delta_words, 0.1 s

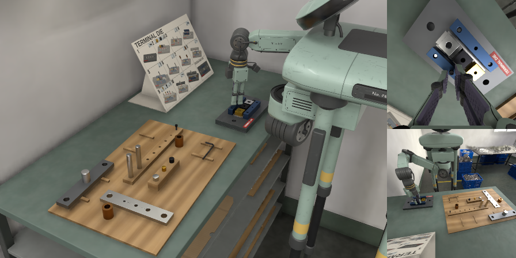R 173 793 1450, 0 100 1, 23 1 -97, 16. Base. Camera 1707, 0 54 84, 100 -1 0

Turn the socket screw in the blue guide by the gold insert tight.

R right 0 ccw 2 open 8 B500500500
